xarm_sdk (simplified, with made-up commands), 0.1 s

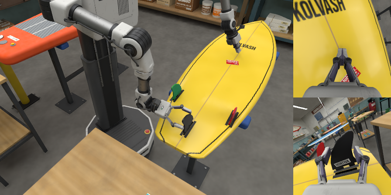R 628 -23 61, 97 26 1, 24 -86 -44, 67. L 449 731 17, 33 42 -85, 94 -20 27, 0. Camera 975 -548 773, -55 48 -69, 67 74 -1
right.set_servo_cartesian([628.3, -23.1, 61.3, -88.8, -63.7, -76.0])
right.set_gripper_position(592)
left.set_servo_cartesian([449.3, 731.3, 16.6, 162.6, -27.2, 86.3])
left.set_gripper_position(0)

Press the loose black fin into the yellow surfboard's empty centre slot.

right.set_servo_cartesian([625.7, -20.1, 57.3, -86.7, -63.7, -77.9])
right.set_gripper_position(507)
left.set_servo_cartesian([449.6, 731.1, 14.6, 162.6, -27.2, 86.3])
left.set_gripper_position(4)
